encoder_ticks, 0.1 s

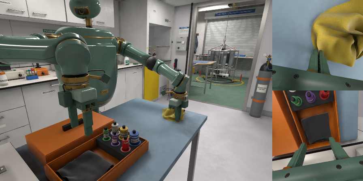R joints 93 61 -90 90 123 -108 -25, 493 -385 166, 0 -1 -100, 100 -2 0, 60. L joints 73 7 -76 44 96 -100 -121, 588 112 18, 0 5 -100, 15 99 5, 2. Torso joints 389. Base. Camera 853 -594 391, -58 76 -29, 79 61 0
3105,2737,1026,3071,3452,820,1763,60,2876,2124,1184,2550,3135,906,671,2,389,0,0,2048

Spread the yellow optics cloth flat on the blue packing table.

3105,2738,1026,3073,3452,820,1763,60,2901,2170,1192,2666,3191,821,767,0,389,0,0,2048
